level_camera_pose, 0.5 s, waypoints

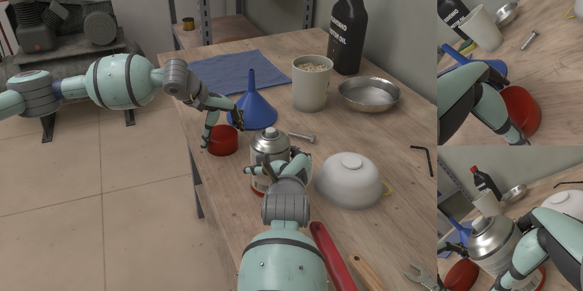R 82 515 622, -43 43 79, 88 0 48, 96, tips 15 -12 123, 21 106 124, 4 106 125, -13 107 122. L -23 556 784, 0 100 0, -80 0 -59, 96, tips 15 12 123, 21 -106 124, 4 -106 125, -13 -107 122. Camera 593, -4 60 80, 100 6 0
R521629405457543579588500548096t500500500i500500500m500500500r500500500 L494639446500600500420500441096t500500500i500500500m500500500r500500500

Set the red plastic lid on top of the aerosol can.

R521629405457543579588500548076t500515501i500485501m500484500r500484500 L494639446500600500420500441075t500484501i500515501m500516500r500516500
